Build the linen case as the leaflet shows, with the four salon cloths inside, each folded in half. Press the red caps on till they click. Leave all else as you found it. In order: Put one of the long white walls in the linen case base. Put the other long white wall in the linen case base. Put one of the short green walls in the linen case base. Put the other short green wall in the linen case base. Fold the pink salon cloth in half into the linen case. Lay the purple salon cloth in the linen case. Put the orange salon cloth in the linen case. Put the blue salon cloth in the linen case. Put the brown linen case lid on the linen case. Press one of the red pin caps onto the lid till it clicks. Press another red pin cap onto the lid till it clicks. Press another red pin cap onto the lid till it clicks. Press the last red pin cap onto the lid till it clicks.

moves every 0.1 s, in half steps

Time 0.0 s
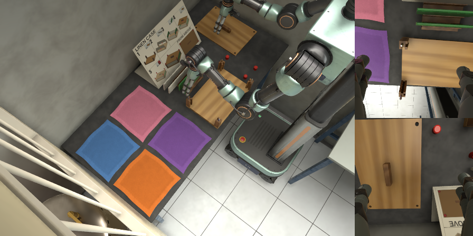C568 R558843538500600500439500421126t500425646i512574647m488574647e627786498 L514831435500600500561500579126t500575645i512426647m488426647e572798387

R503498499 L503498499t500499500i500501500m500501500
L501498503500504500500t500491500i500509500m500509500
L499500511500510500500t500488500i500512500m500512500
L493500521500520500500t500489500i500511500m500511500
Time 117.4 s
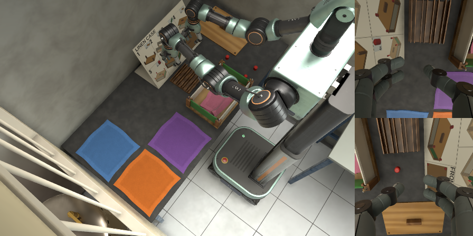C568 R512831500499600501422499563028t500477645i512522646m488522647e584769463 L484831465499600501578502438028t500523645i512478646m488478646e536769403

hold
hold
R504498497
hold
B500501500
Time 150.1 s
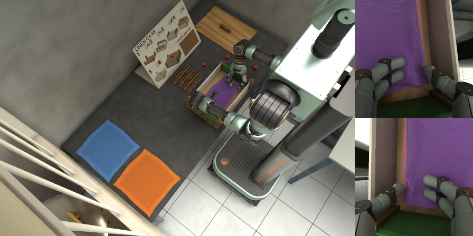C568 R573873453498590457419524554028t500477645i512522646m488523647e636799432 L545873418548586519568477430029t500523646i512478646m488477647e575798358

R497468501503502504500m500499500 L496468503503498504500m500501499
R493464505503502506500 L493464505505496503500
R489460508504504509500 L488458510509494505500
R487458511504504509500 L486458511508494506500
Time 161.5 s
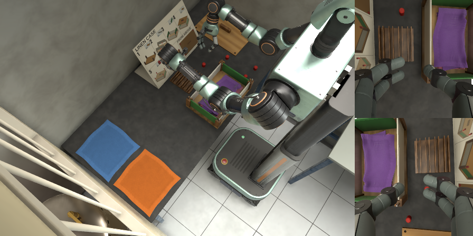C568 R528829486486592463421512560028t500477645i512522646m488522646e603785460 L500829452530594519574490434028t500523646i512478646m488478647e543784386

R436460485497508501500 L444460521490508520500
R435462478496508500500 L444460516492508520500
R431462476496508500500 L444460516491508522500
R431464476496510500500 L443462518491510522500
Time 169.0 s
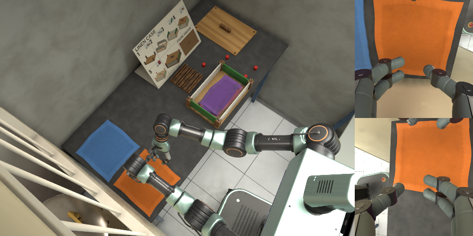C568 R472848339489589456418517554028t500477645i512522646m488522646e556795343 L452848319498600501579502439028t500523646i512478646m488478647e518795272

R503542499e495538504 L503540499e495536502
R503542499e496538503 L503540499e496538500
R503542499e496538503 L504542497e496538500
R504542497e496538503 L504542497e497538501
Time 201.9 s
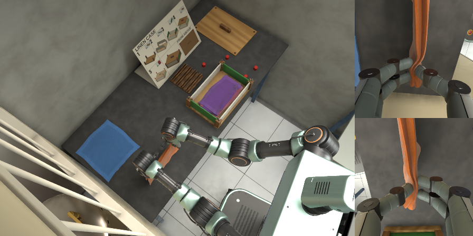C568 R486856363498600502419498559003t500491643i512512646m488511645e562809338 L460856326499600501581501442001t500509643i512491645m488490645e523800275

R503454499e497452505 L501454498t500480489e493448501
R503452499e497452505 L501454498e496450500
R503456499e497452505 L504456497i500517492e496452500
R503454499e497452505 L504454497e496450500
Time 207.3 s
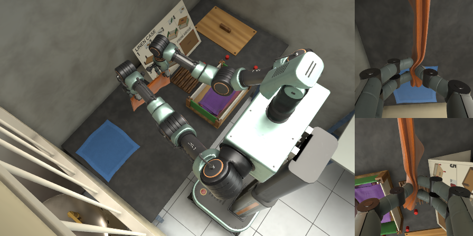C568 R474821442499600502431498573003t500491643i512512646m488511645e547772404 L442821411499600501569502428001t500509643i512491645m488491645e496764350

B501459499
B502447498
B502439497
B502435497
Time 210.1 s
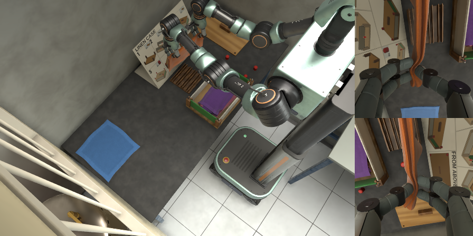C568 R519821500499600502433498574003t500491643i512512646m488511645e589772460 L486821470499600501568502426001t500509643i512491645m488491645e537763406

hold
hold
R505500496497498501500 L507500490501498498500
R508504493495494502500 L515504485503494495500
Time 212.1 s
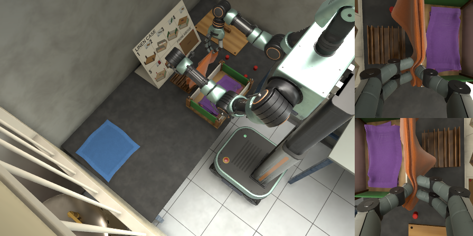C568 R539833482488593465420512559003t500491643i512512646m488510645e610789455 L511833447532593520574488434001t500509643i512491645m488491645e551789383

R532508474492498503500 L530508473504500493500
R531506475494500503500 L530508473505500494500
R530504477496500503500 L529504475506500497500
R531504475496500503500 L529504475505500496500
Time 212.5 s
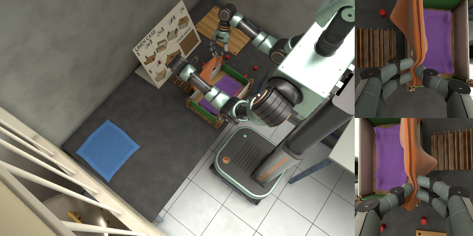C568 R545835478486591461420513558003t500491643i512512646m488510645e616793452 L517835442536591523574488433001t500509643i512491645m488491645e556793377

R531506475495500504500 L531506475505500496500
R532506478495500504500 L529506475505500496500
R530506477496500503500 L529506475505500496500
R530506477496498503500 L528506476505500496500
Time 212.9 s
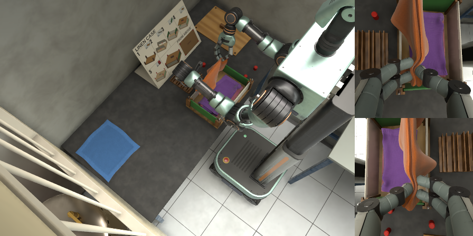C568 R551836473484590459420512558003t500491643i512512646m488510645e622795447 L523836437538589526573488433001t500509643i512491645m488491645e561796372

R520510483496498503500 L520510483
R512514490 L510514489
R505518496 L505518496
R503520499 L503520499
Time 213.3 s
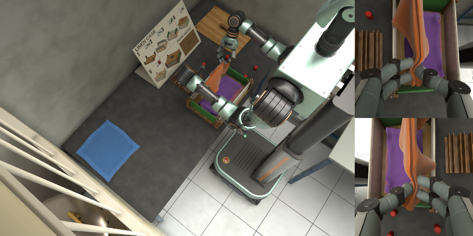C568 R554839470483589457419512557003t500491643i512512646m488510645e625796446 L525839435539588527573488433001t500509643i512491645m488491645e564797369

R503520499 L501520498499500502500
R503518499 L501518498
R500518500502500501500 L501516498499500502500
R499518502503502499500 L500518500499500502500
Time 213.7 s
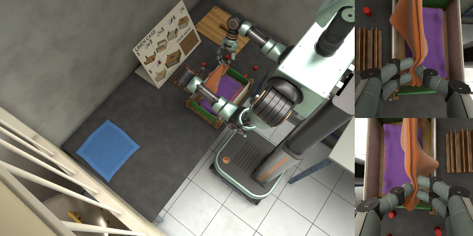C568 R554844471483589458419512557003t500491643i512512646m488510645e626797446 L525843435539588526573488433001t500509643i512491645m488491645e564797369

R497518501503502499500 L497520501
R496518503503500499500 L496518503499500502500
R496518503504500500500 L496518503
R499516502 L498516504501500503500
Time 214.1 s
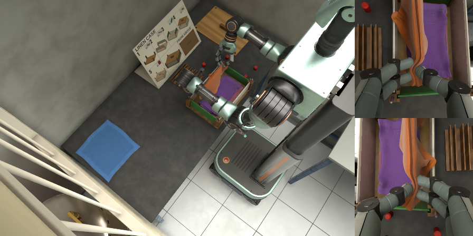C568 R553848471484590460420512558003t500491643i512512646m488510645e625796446 L525848436538589525573488433001t500509643i512491645m488491645e564796369

R500514500 L497514501
R502510501 L500510500
R500504500502500501500
L501500498
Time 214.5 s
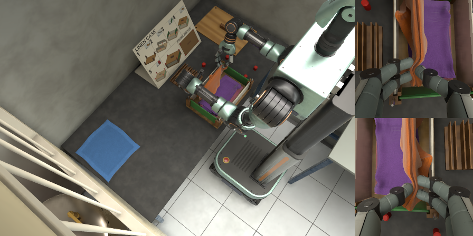C568 R553851472484590460420511559003t500491643i512512646m488510645e625796446 L524850436537589526573489433001t500509643i512491645m488491645e563796369

hold
hold
hold
hold
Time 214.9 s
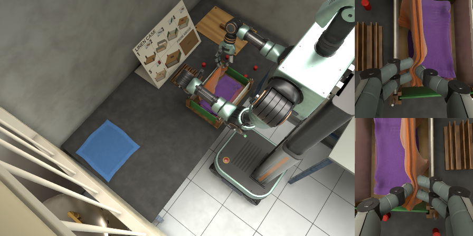C568 R552851471483590461420511559003t500491643i512512646m488510645e625796445 L524850436537589526573489433001t500509643i512491645m488491645e563796369

hold
hold
hold
hold
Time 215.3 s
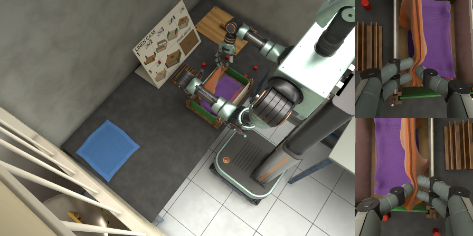C568 R552851471483590461420511559003t500491643i512512646m488510645e625796445 L524850436537589526573489433001t500509643i512491645m488491645e563796369

hold
hold
hold
hold
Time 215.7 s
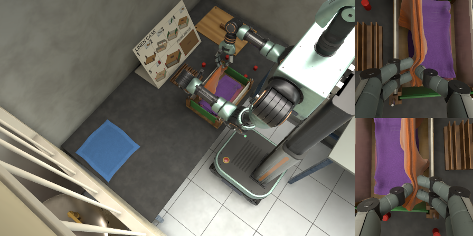C568 R552851471483590461420511559003t500491643i512512646m488510645e625796445 L524850436537589526573489433001t500509643i512491645m488491645e563796369

hold
hold
hold
R502498501499502497500 L501498498498496499500
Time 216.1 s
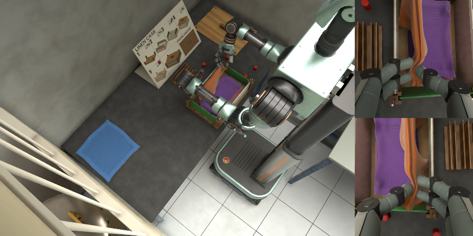C568 R552851471484590461420511559003t500491643i512512646m488510645e625796445 L524850436537589526574489433001t500509643i512491645m488491645e563796369

R502498501499506497500 L501498498496492498500
R500498500498510495500 L498498499496490498500
R501498498498512495500 L498498499495488497500
R500498500498514495500 L496498498495486497500
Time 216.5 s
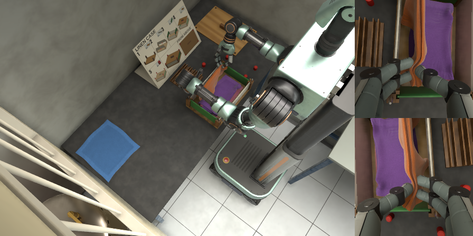C568 R552851472484591461425515564003t500491643i512512646m488510645e625796446 L524850436537590525578485440001t500509643i512492645m488491645e563796369

R500498500498514495500 L497498496493484496500
R500498500497516492500 L497498496493484496500
R500498500497514492500 L498498499495484497500
R499498502499514493500 L498498499496486495500
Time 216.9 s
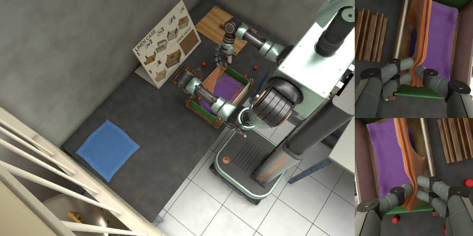C568 R552851472485591461433519571003t500491643i512511646m488510645e624796446 L523850436536590526584481450000t500509643i512492645m488491645e563796369

R499496502498514495500 L497498496494486495500
R499496502498516495500 L497498496493486496500
R499498502497516494500 L496498498495484497500
R500498500498512495500 L498498499496488498500
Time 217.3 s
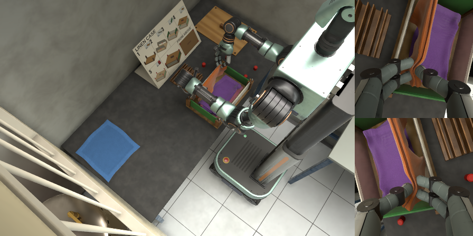C568 R551851472485591461442523578003t500491643i512511645m488510645e623796446 L522850436536590526588477459000t500509643i512492645m488491645e562796370

R502498501500508496500 L499498497496492498500
R502498501499504497500
L499498497498498499500
hold
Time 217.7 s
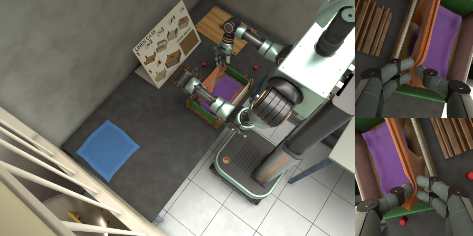C568 R551851472485591461444525579003t500491643i512511645m488510645e623796446 L522850436536590525589475462000t500509643i512492645m488491645e562796370

hold
L502498496
hold
hold
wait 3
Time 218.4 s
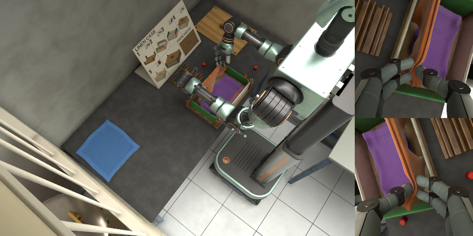C568 R551851472485591461444525579003t500491643i512511645m488510645e623796446 L522850436536590525589475462000t500509643i512492645m488491645e562796370

R502500501 L498502499
R501504503 L497506501
R497510505 L495510502
R496514507499500502500 L494514503
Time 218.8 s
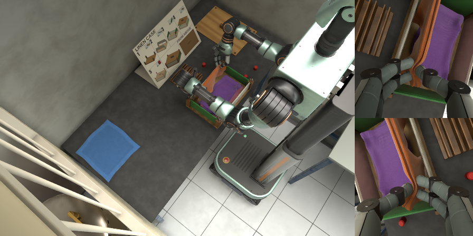C568 R550852473485591461444525579003t500491643i512511645m488510645e622796447 L521852437536590525589475462000t500509643i512492645m488491645e561796370

R497518505 L495516502
R502518501 L499516497
R506516497 L504516493
R512512495 L507514490502500501500
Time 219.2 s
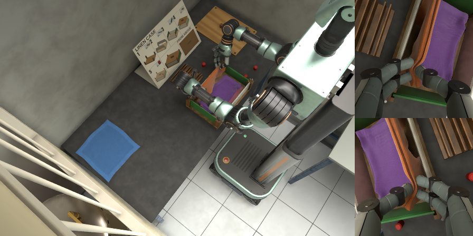C568 R550856473485591461444525579003t500491643i512511645m488510645e622795448 L521855437536590525589475462000t500509643i512492645m488491645e560796370

R516508490 L514508487
R518504487 L517504484
R518502487 L517502484500502500500
R518502487502498501500 L515502483
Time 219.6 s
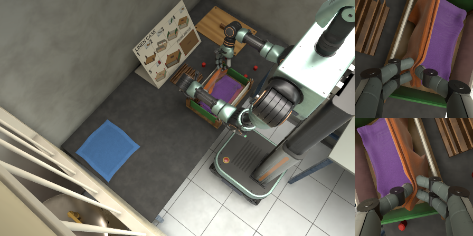C568 R553857471485591461444525579003t500491643i512511645m488510645e625796446 L524857434536590526589475461000t500509643i512492645m488491645e563797368

R520502488 L515502483502502501500
R518502487499498502500 L517502484
R521502486499496502500 L518504482502504501500
R520502488 L517502484
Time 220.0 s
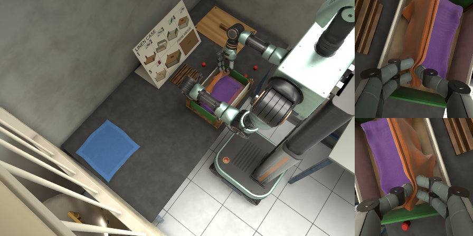C568 R556858468484591461442524578003t500491643i512511645m488510645e628797443 L527858432536589526588476459000t500509643i512492645m488491645e566798366

R518504487499494502500 L517504484501506498500
R518504487499494502500 L515504485502506501500t500479489
R518504487499494502500 L515506483502506501500
R518504487499494502500 L517504484502506501500
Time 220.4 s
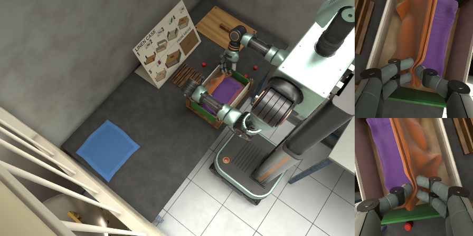C568 R559859465485590459439524576003t500491643i512511645m488510645e631798440 L530859429537589526587477456000t500509643i512492645m488491645e569798363

R520504488499494502500 L517504484500506500500m500516492
R520504488501494503500 L517504484500506500500m500517492
R518506487502492501500 L516506486502508501500
R517508489500492500500 L515508485503508499500i500517491
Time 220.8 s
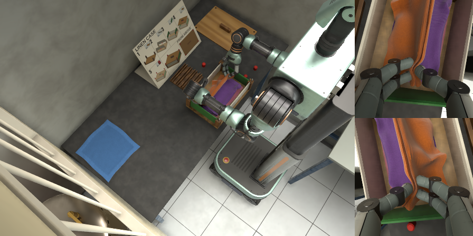C568 R563860463486590459435523573003t500491643i512511645m488510645e633798438 L534860427538589525585477452000t500509643i512492645m488491645e572799362

R516508490499492502500 L515510485503508499500
R517510489499492502500 L514510487502508501500
R517510489499492502500 L515508488502508501500t500479488
R517510489499492502500 L516508486502508501500
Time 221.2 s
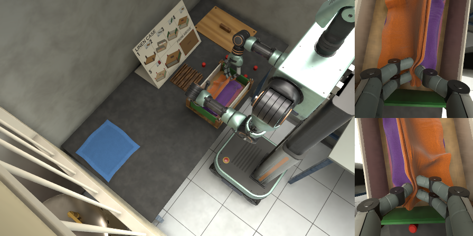C568 R565863460487590458432523569003t500490643i512511645m488510645e635799437 L536863424539589524582478448000t500509643i512492645m488491645e574799360

R517508489499492502500 L515508485500508500500
R517510489499490502500 L514510487500510500500
R514512489499490502500 L513512489503510499500
R514514489500490500500 L514514487503510499500
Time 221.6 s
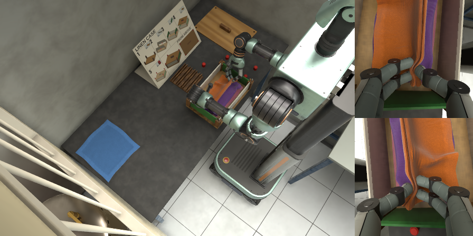C568 R568865458489589456427523565003t500490643i512511645m488510645e636799436 L539865422541588522579478443000t500509643i512492645m488492645e575799359

R516512490500490500500 L514512487501510498500
R516512490499490502500 L513512489501510498500
R515512492499490502500 L513512489503510499500
R514514491499490502500 L513514489503510499500
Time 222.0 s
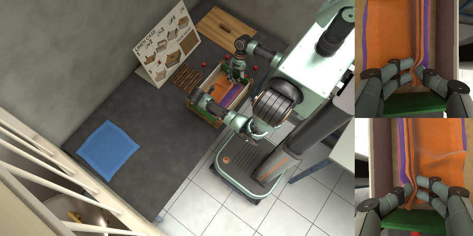C568 R571868456491589455423523560003t500490643i512511645m488510645e637799435 L542868420543588520575478437000t500509643i512491645m488492645e575799358

R514514491497490501500 L513514489500510500500
R514514489497490501500 L511514488500510500500
R514514491498490499500 L511514488500508500500
R514514491500492500500 L513514489501508498500
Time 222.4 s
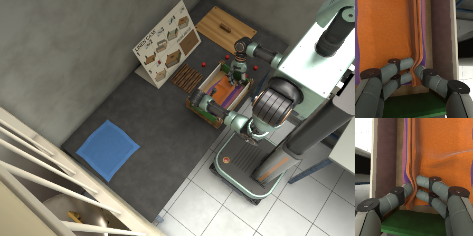C568 R573871455494588454420524555003t500490643i512511645m488510645e637799435 L543871419544588518571477434000t500509643i512491645m488492645e576799358

R511510492500494500500 L510512489501508498500
R510506494500494500500 L506508492500506500500
R506504497
L504500497
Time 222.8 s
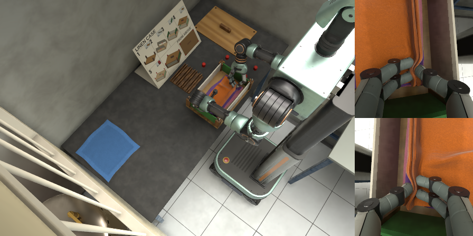C568 R574873453496588453418524553003t500490643i512511645m488510645e637799434 L545873418546587517569477431000t500509643i512491645m488492645e576799358

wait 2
Rm500484493 Li500517492m500515493
Rt500513493i500489495m500490496 Lt500487493i500510495m500509496
Rt500498499i500502499m500502500 Lt500502499i500497499m500496500
Rt500488502i500510501m500511502 Lt500513502i500488501m500487502
Rt500486502i500511501m500513502 Lt500514502i500487501m500486502
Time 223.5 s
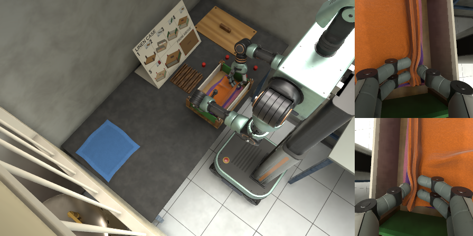C568 R574873454496588454418524553014t500484644i512516646m488515645e637799435 L545873417545588516569477431013t500516644i512485646m488486646e576799358

Rt500487502i500510501m500512502 Lt500514502i500488501m500487501
Rt500495501i500505501m500508501 Lt500506501i500495501m500491501
Ri500501500m500506500 Lt500501500m500494500
Rt500501500m500504501 Lm500496501
